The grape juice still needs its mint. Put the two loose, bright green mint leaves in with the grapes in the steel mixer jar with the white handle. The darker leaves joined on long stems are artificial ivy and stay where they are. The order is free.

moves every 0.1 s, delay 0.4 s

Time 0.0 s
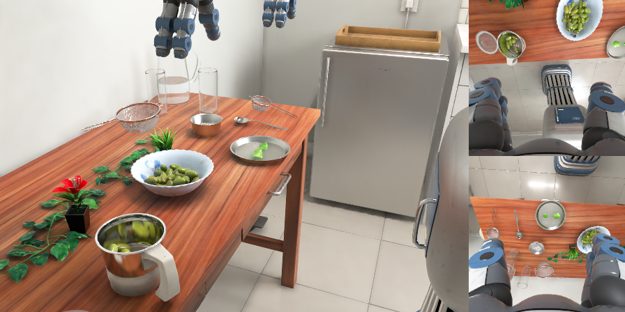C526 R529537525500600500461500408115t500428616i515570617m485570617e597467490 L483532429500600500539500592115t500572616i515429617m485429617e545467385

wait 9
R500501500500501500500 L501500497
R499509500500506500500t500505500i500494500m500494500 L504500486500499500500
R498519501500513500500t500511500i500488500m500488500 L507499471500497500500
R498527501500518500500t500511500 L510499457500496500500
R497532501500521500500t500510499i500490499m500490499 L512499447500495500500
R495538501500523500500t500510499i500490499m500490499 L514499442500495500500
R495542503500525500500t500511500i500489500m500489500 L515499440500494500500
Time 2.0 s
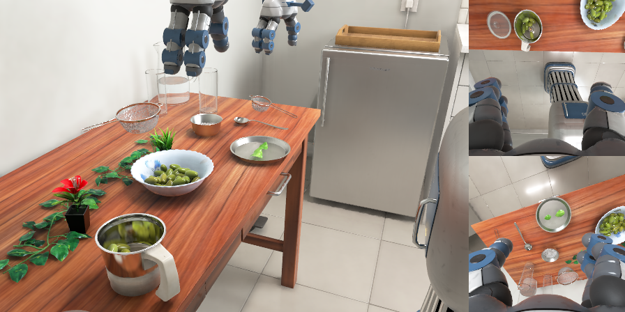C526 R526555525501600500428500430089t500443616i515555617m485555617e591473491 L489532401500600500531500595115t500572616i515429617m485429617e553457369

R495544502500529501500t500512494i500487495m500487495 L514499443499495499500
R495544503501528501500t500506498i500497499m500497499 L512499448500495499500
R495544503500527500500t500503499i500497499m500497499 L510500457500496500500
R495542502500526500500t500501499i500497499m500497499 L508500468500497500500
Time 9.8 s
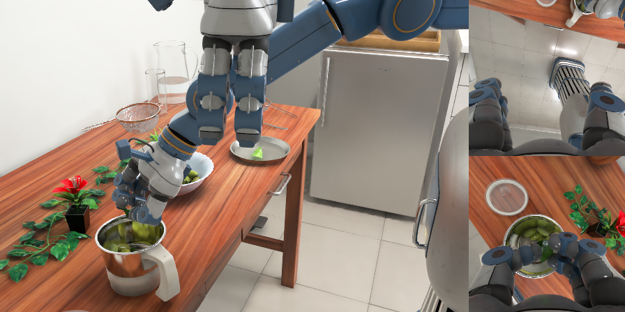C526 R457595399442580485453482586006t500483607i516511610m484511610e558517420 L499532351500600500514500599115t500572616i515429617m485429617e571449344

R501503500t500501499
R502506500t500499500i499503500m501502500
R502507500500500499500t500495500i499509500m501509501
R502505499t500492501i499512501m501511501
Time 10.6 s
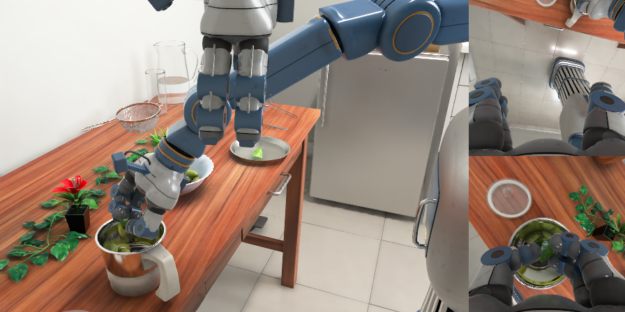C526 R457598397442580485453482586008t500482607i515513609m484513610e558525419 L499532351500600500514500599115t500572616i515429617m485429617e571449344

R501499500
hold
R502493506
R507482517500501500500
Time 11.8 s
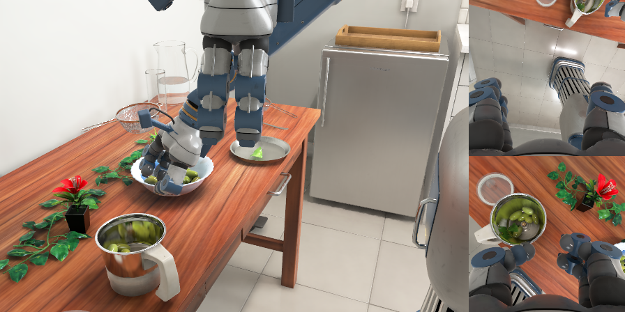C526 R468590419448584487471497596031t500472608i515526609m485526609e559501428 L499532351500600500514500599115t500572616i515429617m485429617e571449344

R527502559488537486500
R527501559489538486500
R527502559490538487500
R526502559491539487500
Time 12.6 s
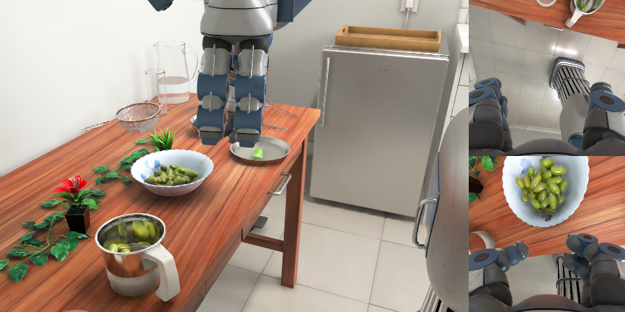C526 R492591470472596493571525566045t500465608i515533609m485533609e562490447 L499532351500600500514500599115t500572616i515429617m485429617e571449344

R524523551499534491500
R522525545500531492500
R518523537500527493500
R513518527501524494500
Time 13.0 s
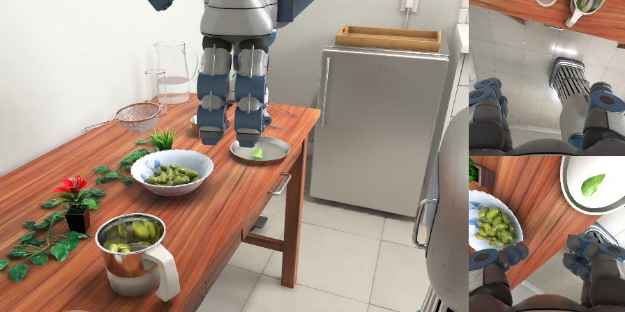C526 R504596494487599496598514513045t500465608i515533609m485533609e560496454 L499532351500600500514500599115t500572616i515429617m485429617e571449344

R508511516501517496500
R503505506
hold
hold
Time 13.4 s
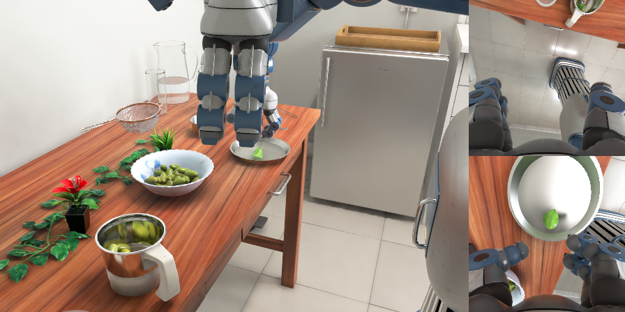C526 R513606513498600499595502469045t500465608i515533609m485533609e558510464 L499532351500600500514500599115t500572616i515429617m485429617e571449344

R500499500500500500500
R500499500
hold
R500505499
R500515499
R500523498
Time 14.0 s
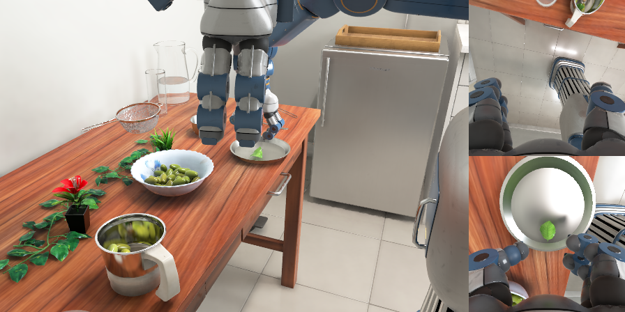C526 R514608516500600500591500459045t500465608i515533609m485533609e558514466 L499532351500600500514500599115t500572616i515429617m485429617e571449344

R499524498
R500521499e499519501
R500517499
R500513500
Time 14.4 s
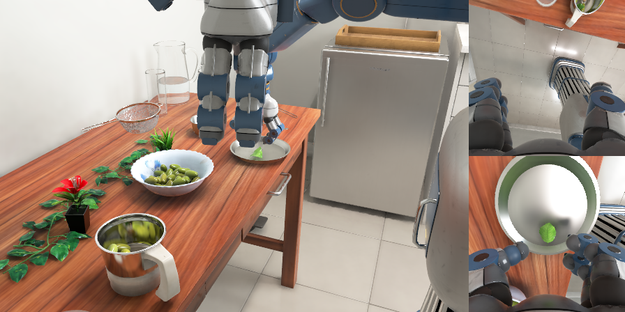C526 R514612515500600500591500459045t500465608i515533609m485533609e558517467 L499532351500600500514500599115t500572616i515429617m485429617e571449344

R501511500
R501508500t500505500i500495500m500495500
R500504500
R501503499t500505500i500495500
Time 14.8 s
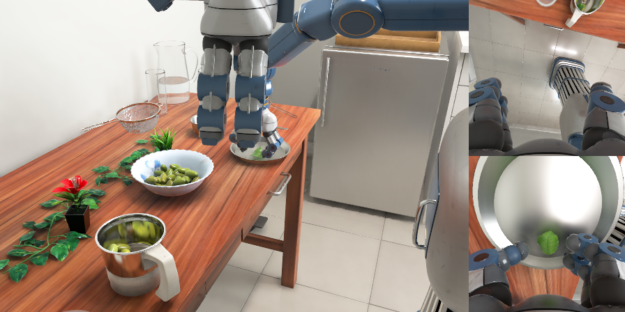C526 R513622515500600500591500459045t500465608i515533609m485533609e558525468 L499532351500600500514500599115t500572616i515429617m485429617e571449344

Rt500505500i500495500m500495500
Rt500505500i500495500m500495500
Ri500495500m500495500
Rt500504501i500495500m500495500
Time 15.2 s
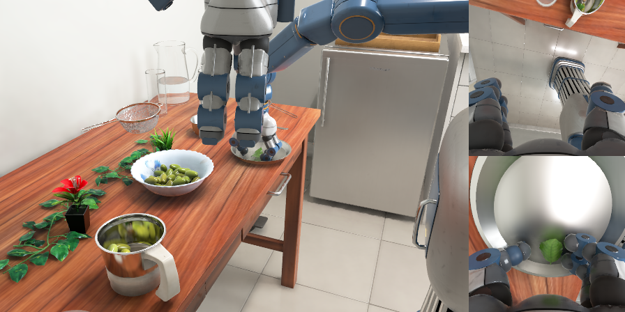C526 R513624515499600500591501459039t500469608i515530610m485530609e558527468 L500532351500600500514500599115t500572616i515429617m485429617e571449344

Rt500504501i500495500m500495500
Rt500504501i500495500m500495500
Rt500504501i500495500m500495500
Rt500504501i500495500m500495500
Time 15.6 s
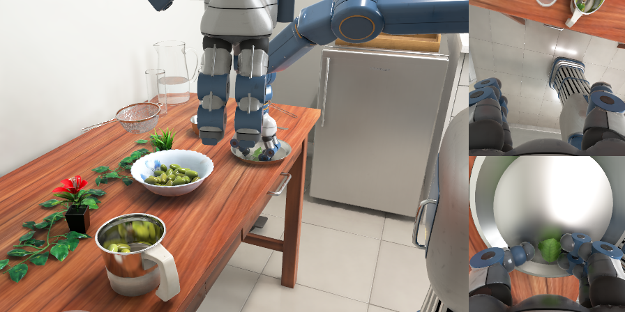C526 R513624515499600500591501459029t500473607i515525610m485525609e558527468 L499532351500600500514500599115t500572616i515429617m485429617e571449344

Rt500504501i500494500m500495500
Rt500499501i500496500m500499500
Rt500501499i500499499m500499499
Rt500502498i500498498m500498498
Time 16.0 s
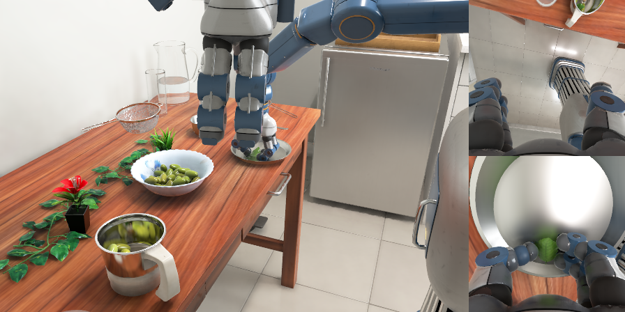C526 R513624515499600500591501459020t500478607i515520610m485520609e558527468 L499532351500600500514500599115t500572616i515429617m485429617e571449344

hold
R502500500t500503499i500497498m500497499
R502495500
R501491500
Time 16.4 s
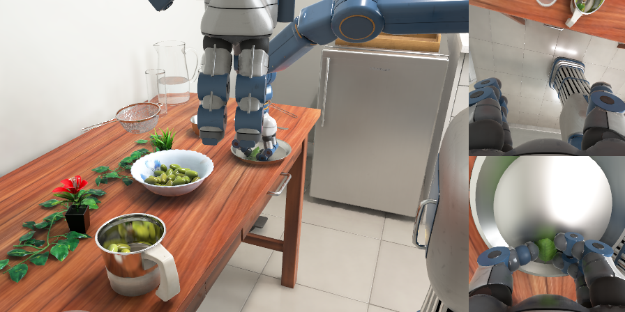C526 R513624515499600500591501459017t500478608i516518611m485519610e558527468 L500532351500600500514500599115t500572616i515429617m485429617e571449344

R500488499
R500487500
R500485500
R501482500
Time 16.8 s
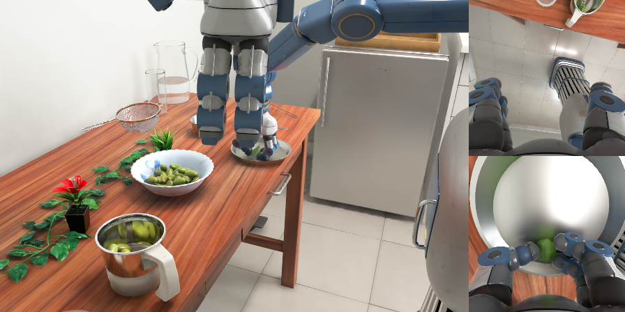C526 R514623515500600500591500459016t500479608i516518609m485518610e558526468 L499532351500600500514500599115t500572616i515429617m485429617e571449344

R500480500t500503498i499499500
R500484500
hold
hold
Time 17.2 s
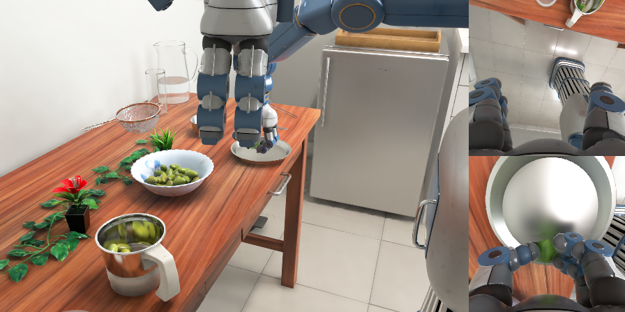C526 R514617515500600500591500459016t500479608i516517609m484518610e558522467 L499532351500600500514500599115t500572616i515429617m485429617e571449344

hold
Rm502497498
R498493493500495501500
R492483482500487503500
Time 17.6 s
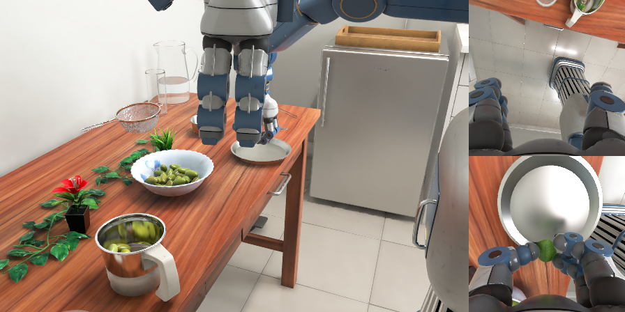C526 R514612515500600500591500459016t500479608i516517609m484518610e558517466 L499532351500600500514500599115t500572616i515429617m485429617e571449344

R486473470499480505500
R482468460500475507500
R480468453500471508500e503466471
R478471449501469508500e505469473
R476477447502467509500e506474477
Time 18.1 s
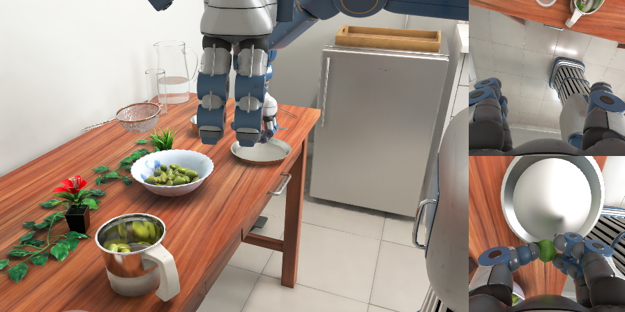C526 R513610513499600500593501464016t500479608i516517609m484518610e558513464 L499532351500600500514500599115t500572616i515429617m485429617e571449344

R474484445503465510500
R474490443505463511500i499500500m503497497
R474494442507462512500
R474497442508463513500
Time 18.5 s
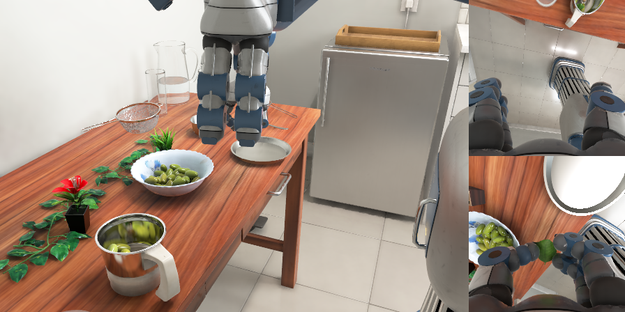C526 R503595492487599497599513509016t500479608i516517609m484518610e559498452 L499532351500600500514500599115t500572616i515429617m485429617e571449344

R474499443509463513500
R474499442510463513500
R474500442511465514500
R474500442512467514500
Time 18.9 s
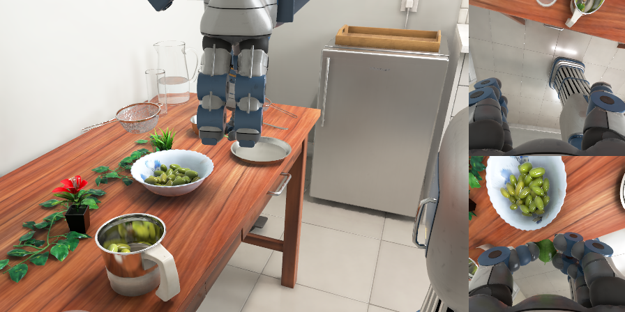C526 R491590467474596494575525561016t500479608i516517609m484519610e561491444 L499532351500600500514500599115t500572616i515429617m485429617e571449344

R473500442513469513500
R474501443513471512500
R474503442512474512500
R475506445512477511500
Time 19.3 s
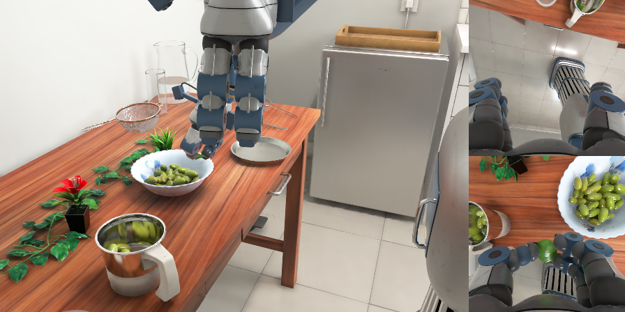C526 R479590442460591490526522594016t500479608i516517609m484519610e561493438 L499532351500600500514500599115t500572616i515429617m485429617e571449344

R477509450511480510500
R481509459508486508500
R486509471504493504500
R492507482
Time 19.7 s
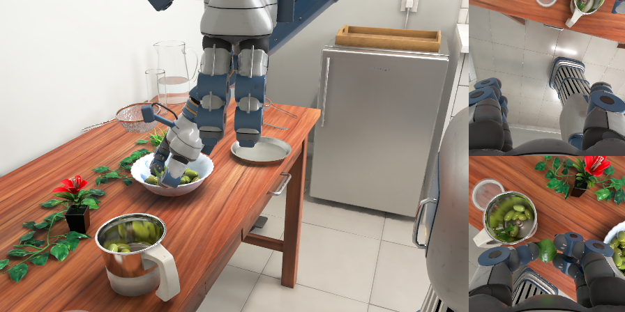C526 R467591417449585487480503598016t500479608i516517609m484519610e559502427 L499532351500600500514500599115t500572616i515429617m485429617e571449344

R497504492
hold
hold
R500503500m502497498
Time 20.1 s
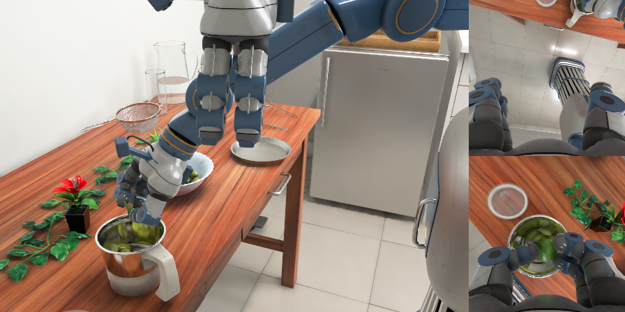C526 R458594400443581485460488591016t500479608i516517609m484519610e559520418 L499532351500600500514500599115t500572616i515429617m485429617e571449344

R500506499500499501500t500501499m501499499
R500507499t500499500i500501500m500501500
R499505499499500501500t500498500i500502500m500502500
R500503500t500497500i500503500m500503500
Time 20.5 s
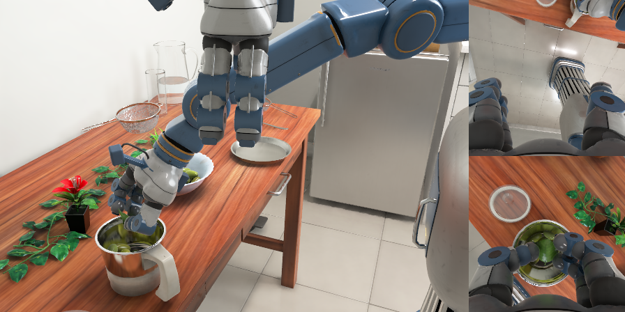C526 R457596397443581485460488591016t500479608i516517609m484519610e559523418 L499532351500600500514500599115t500572616i515429617m485429617e571449344

R500501500t500497500i500503500m500503500
Rt500494500i500507500m500506500
Rt500493500i500509500m500508500
hold
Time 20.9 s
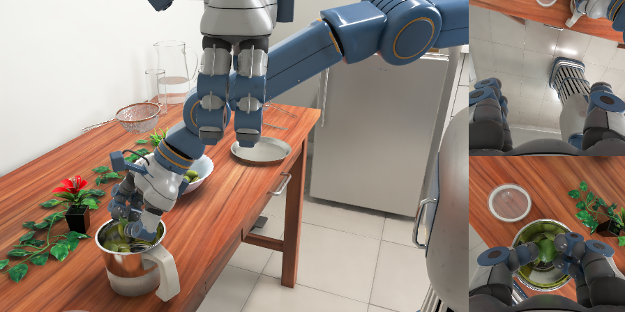C526 R457598396442580485459488590018t500478608i516518609m484520610e559526418 L499532351500600500514500599115t500572616i515429617m485429617e571449344

hold
R502484501501500499500i499503500
R505467501502500497500
R512455503502500495500
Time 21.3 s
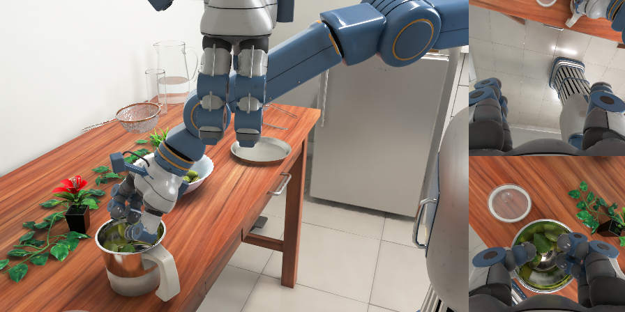C526 R457599396442580484459488591027t500474608i516523609m484524610e559526418 L499532351500600500514500599115t500572616i515429617m485429617e571449344

R521452506501500494500t500497500i500503500m501503499
R527453507501500494500t500492502i500509502m501508501
R530460507502500493500t500487506i500514506m501513505
R527468507502500494500t500484507i500515507m500518508
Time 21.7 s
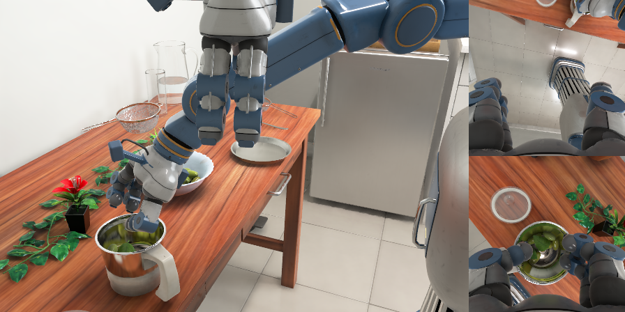C526 R457594396443581485459488590035t500470608i515528609m484528610e559519417 L499532351500600500514500599115t500572616i515429617m485429617e571449344

R520476505502500495500t500482506i500517506m500520507
R511488503t500480504i500519504m500519504
Rt500481502i500522502m500520501
Rt500479501i500522501m500520500
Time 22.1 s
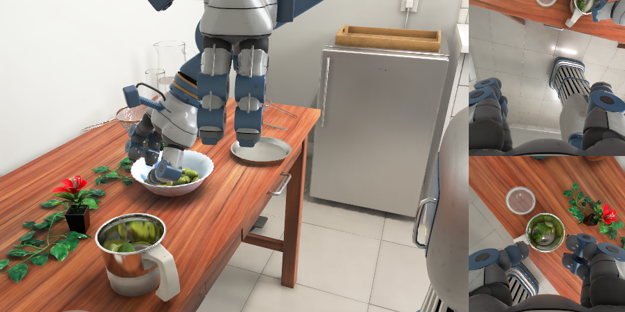C526 R466574399450585486458489590043t500466608i515532610m485532610e565494416 L499532351500600500514500599115t500572616i515429617m485429617e571449344

R500499500t500486500
Ri500509499
Rt500496499
hold
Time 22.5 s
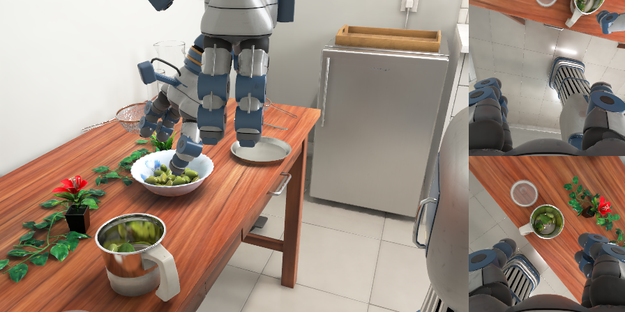C526 R473566400454588488457490590088t500444616i515554618m485555618e568487416 L499532351500600500514500599115t500572616i515429617m485429617e571449344

R500499500
hold
hold
hold
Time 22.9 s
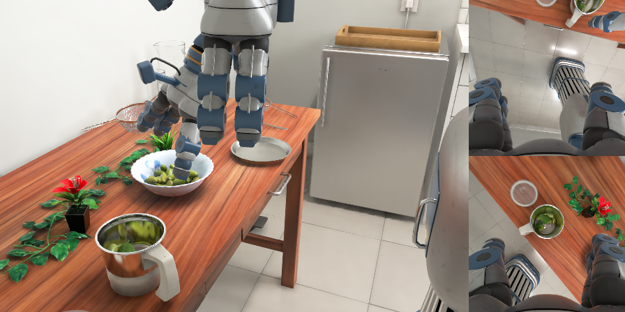C526 R473566400455588488457490590115t500430616i515570618m485570617e568487416 L500532351500600500514500599115t500572616i515429617m485429617e571449344

hold
hold
hold
hold
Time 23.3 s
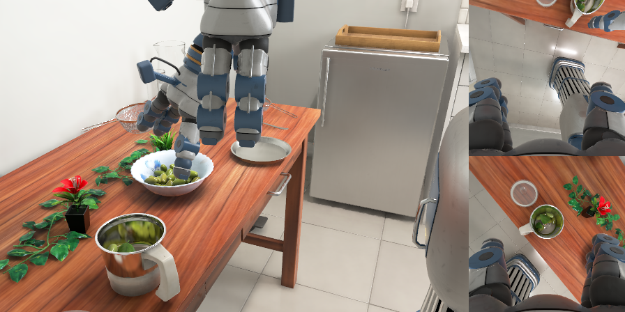C526 R473566401455588488457490590115t500428616i515570617m485570617e568487416 L499532351500600500514500599115t500572616i515429617m485429617e571449344

hold
hold
hold
hold
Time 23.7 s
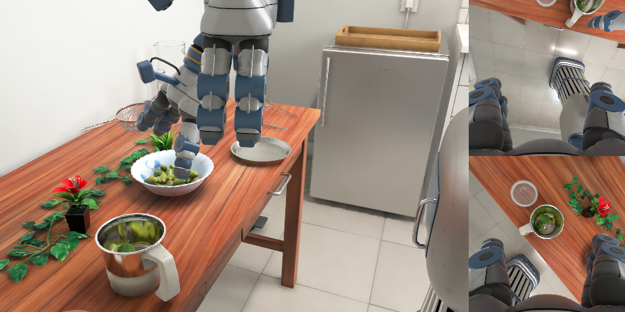C526 R473566400455588488457490590115t500428616i515570617m485570617e568487416 L499532351500600500514500599115t500572616i515429617m485429617e571449344

done
